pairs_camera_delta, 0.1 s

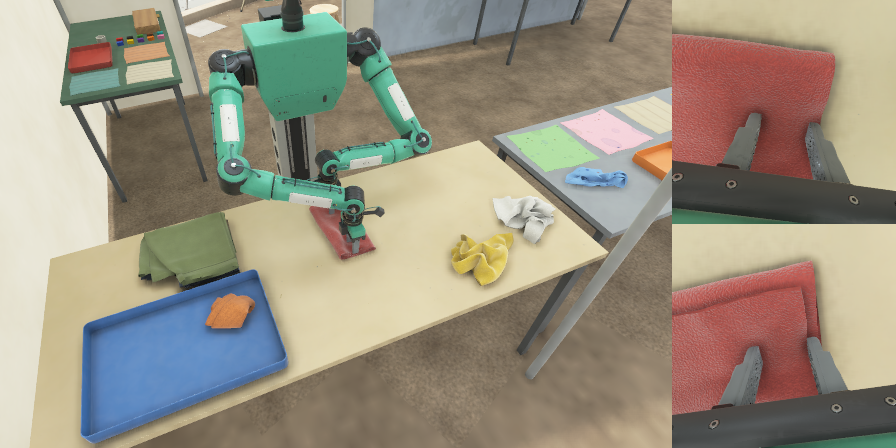R 58 71 1423, 2 70 72, 34 67 -66, 45. L -26 -67 1562, 2 70 72, -35 -67 66, 44. Base. Camera 1870, -2 -70 -72

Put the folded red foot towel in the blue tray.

R: position x=+0 y=+4 z=+5 rotation rx=+0.1 ry=+0.0 rz=+0.0 | L: position x=+0 y=+4 z=+5 rotation rx=+0.1 ry=+0.0 rz=+0.0 grip=+1 | base forward=+0 left=+0 turn_left=+0.0
